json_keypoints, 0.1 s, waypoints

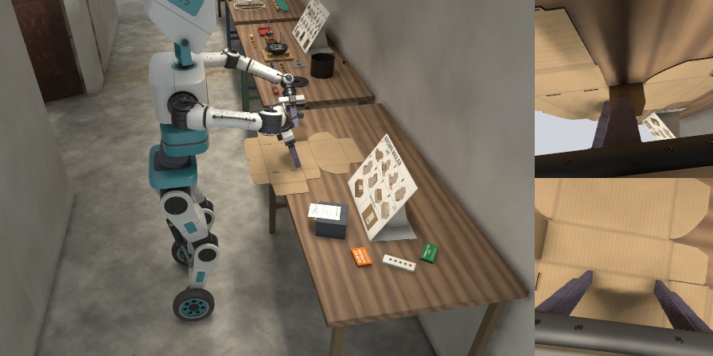R 514 -45 838, 30 0 -95, 0 -100 0, 112. L 562 137 875, 2 -80 -61, 100 2 0, 0. Base. Camera 87 -1776 2039, 14 79 -60, 98 -18 -1
{"right": {"points": [477.8, -45.3, 952.2, 513.6, 20.6, 837.7, 513.5, -111.4, 837.7]}, "left": {"points": [559.8, 232.4, 947.7, 572.5, 137.3, 875.0, 552.5, 136.8, 874.9]}, "base": [0.0, 0.0, 0.000]}

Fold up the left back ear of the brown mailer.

{"right": {"points": [478.3, -45.4, 942.4, 513.7, 20.6, 827.7, 513.5, -111.5, 827.7]}, "left": {"points": [562.4, 170.2, 955.2, 571.5, 88.0, 867.7, 551.5, 88.3, 867.7]}, "base": [-0.3, 0.0, 0.000]}
